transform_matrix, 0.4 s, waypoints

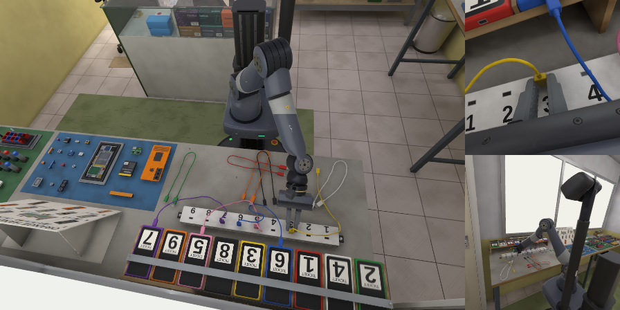R 628 226 49, 78 -2 -63, -2 -100 0, 15. Base. Camera 892 130 908, -52 -14 -84, -14 99 -8
matrix: 0.629 -0.025 0.777 0.628 -0.013 -1.000 -0.021 0.226 0.777 0.003 -0.629 0.049; gripper: 0.015
base: 0.000 0.000 0.000

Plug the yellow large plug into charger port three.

matrix: 0.640 -0.025 0.768 0.630 -0.012 -1.000 -0.022 0.225 0.768 0.005 -0.640 0.038; gripper: 0.000
